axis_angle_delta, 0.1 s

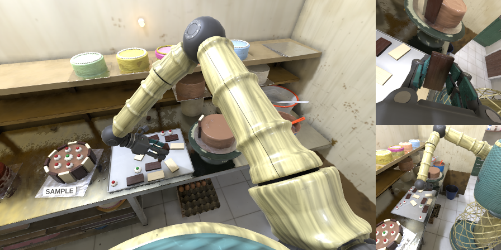R 625 -66 1015, -9 -76 -64, -98 -3 18, 46. Base. Camera 129 -27 1641, 69 -24 -69, -32 -95 0

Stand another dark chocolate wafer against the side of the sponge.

position: -1.0 -3.3 1.0; rotation: -0.71 -0.05 0.70 9.8; gripper: 4.0
base: 0.0 0.0 0.0
